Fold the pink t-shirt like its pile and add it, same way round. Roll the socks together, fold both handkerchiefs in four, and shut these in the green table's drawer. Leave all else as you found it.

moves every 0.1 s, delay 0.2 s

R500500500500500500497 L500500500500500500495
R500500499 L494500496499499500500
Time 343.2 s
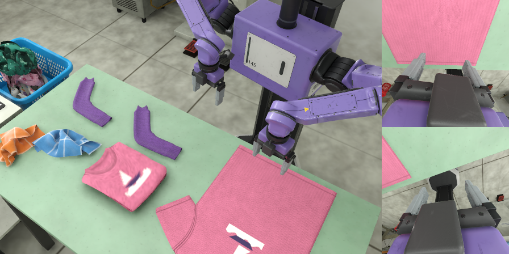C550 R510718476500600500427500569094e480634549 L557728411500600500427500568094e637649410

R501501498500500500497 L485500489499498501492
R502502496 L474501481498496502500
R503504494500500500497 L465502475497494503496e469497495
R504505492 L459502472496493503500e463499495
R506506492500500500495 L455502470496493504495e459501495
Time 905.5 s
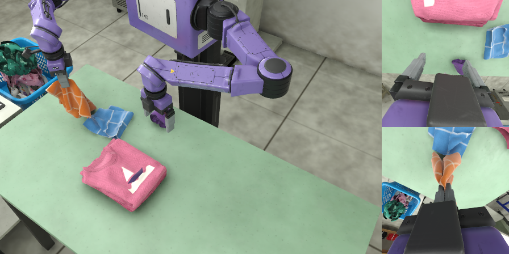C550 R383711484500600500527500404006e360671563 L468718446500600500427500568094e551658433

R495503500500481500500
R496502500500482500500
R495502500499483500500
R495502500500484500500e502508500
R495503500499485500500
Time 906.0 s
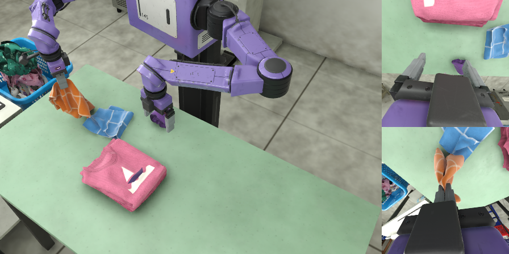C550 R381712484500600500554500416006e360673563 L468718446500600500427500568094e551658433

R496502500500485500500
R496502500500486500500
R497502500500487500500
R497502500500488500500
R497501500500489501500
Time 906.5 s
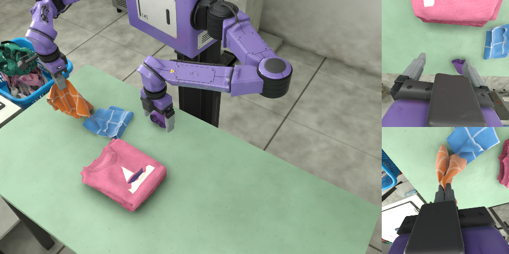C550 R379713484500600500572500431006e361676564 L468718446500600500427500568094e551658433

R497501500500490501500
hold
R499501500500497500500
hold
hold
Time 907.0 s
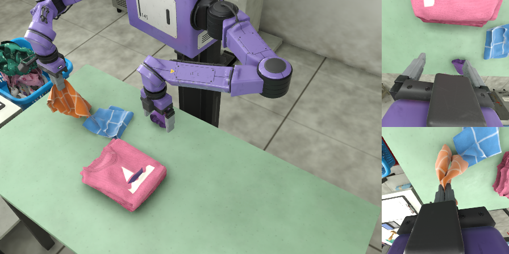C550 R378714484499600500581500442006e361677564 L468718446500600500427500568094e551658433

hold
hold
hold
hold
hold
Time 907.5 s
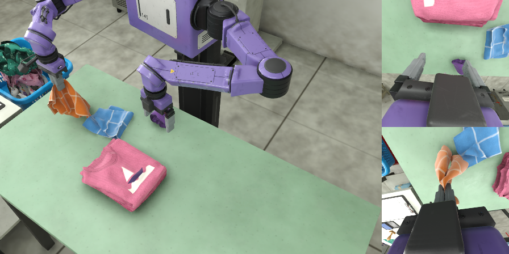C550 R378714484500600500582500442006e361677564 L468718446500600500427500568094e551658433

hold
hold
hold
hold
hold
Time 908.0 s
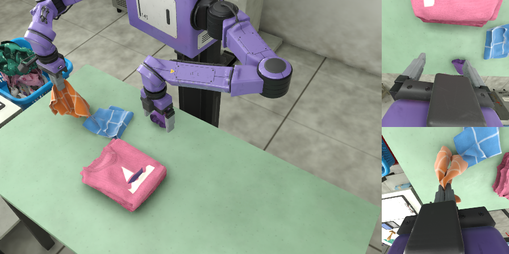C550 R378714484500600500582500442006e361677564 L468718446500600500427500568094e551658433

hold
hold
hold
hold
hold
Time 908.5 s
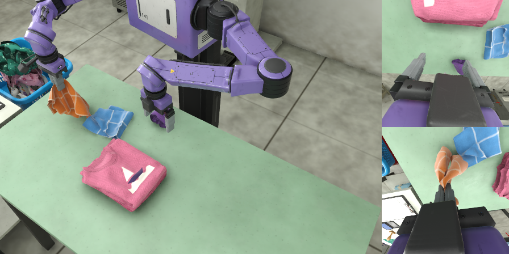C550 R378714484500600500582500442006e361677564 L468718446500600500427500568094e551658433

hold
hold
hold
hold
hold
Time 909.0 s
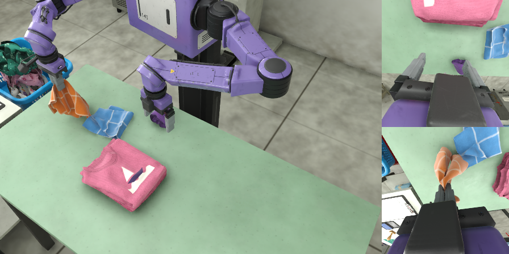C550 R378714484500600500582500442006e361677564 L468718446500600500427500568094e551658433

hold
hold
hold
hold
hold
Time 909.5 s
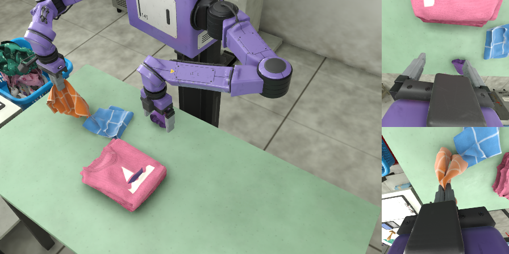C550 R378714484500600500582500442006e361677564 L468718446500600500427500568094e551658433

hold
hold
hold
hold
hold
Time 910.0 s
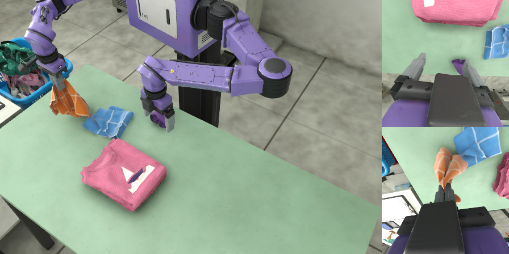C550 R378714484500600500582500442006e361677564 L468718446500600500427500568094e551658433

hold
hold
hold
hold
hold
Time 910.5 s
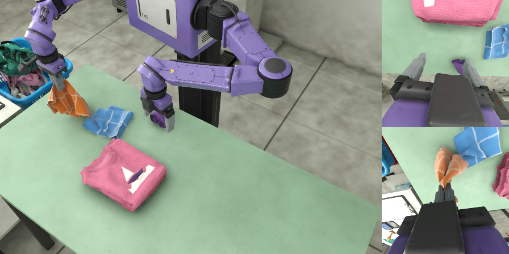C550 R378714484500600500582500442006e361677564 L468718446500600500427500568094e551658433

hold
hold
hold
hold
hold
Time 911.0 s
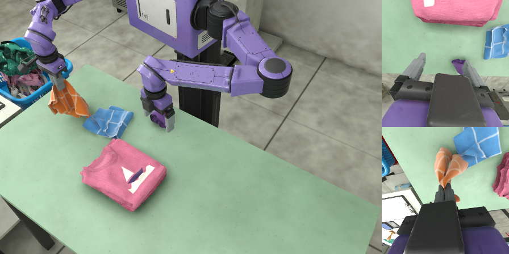C550 R378714484500600500582500442006e361677564 L468718446500600500427500568094e551658433

hold
hold
hold
hold
hold
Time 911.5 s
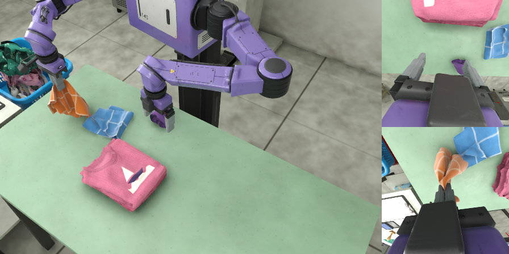C550 R378714484500600500582500442006e361677564 L468718446500600500427500568094e551658433

hold
hold
hold
hold
hold
